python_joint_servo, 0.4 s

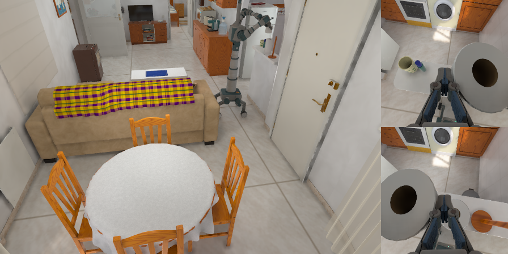R joints 129 6 -107 92 -94 61 -106, 542 111 1359, 67 21 -71, 31 -95 0, 0. L joints 141 46 -118 121 -102 77 -94, 512 222 1360, 69 16 -70, 23 -97 0, 0. Torso joints 518. Base. Camera -937 -3504 2190, 6 81 -58, 100 -7 0
right.servo_j([2.252, 0.098, -1.864, 1.597, -1.645, 1.058, -1.853])
right.gripper.move(0.000)
left.servo_j([2.454, 0.798, -2.064, 2.114, -1.779, 1.336, -1.639])
left.gripper.move(0.000)
torso.move(0.518)
base.move(0.000, 0.000, 0.000)

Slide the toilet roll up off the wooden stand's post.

right.servo_j([2.170, -0.147, -1.888, 1.433, -1.709, 1.032, -1.748])
left.servo_j([2.422, 1.064, -2.157, 2.216, -1.939, 1.286, -1.756])
